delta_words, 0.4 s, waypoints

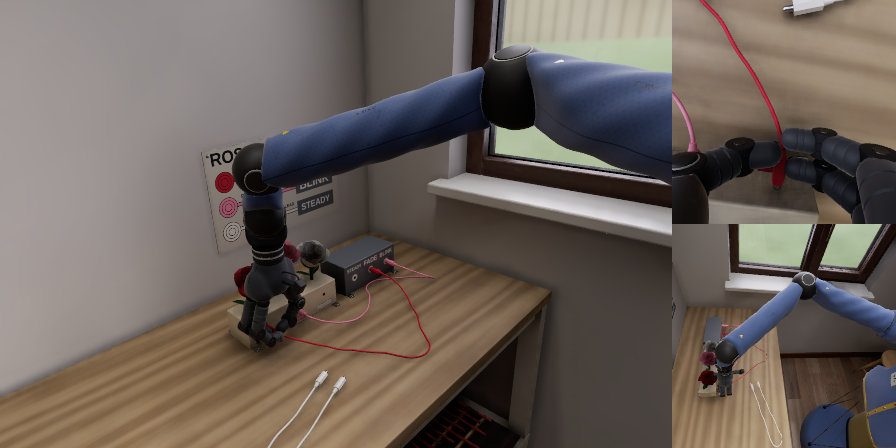R -152 546 767, -3 100 2, -65 0 -76, 0, tips 0 -14 158, 15 7 159, -15 12 161. Base. Camera 583, -2 37 93, 100 6 0

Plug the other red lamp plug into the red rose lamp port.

R left 8 up 3 away 7 tipaway 0 close 1t500504498i500498499m500495497 B500500500
